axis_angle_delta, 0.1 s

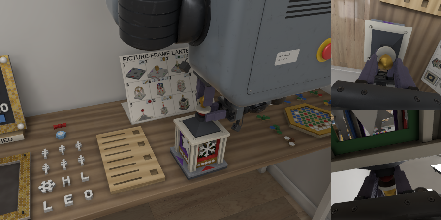R 241 -26 211, 1 100 0, -100 1 -1, 35. L 241 -16 274, 0 0 -100, 100 -4 0, 39. Base. Camera -429 420 749, 76 -34 -55, -40 -92 2

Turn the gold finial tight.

right position: 0.0 0.0 0.0; gripper: 2.8
left position: 0.0 0.0 0.0; rotation: 0.00 0.00 1.00 26.8
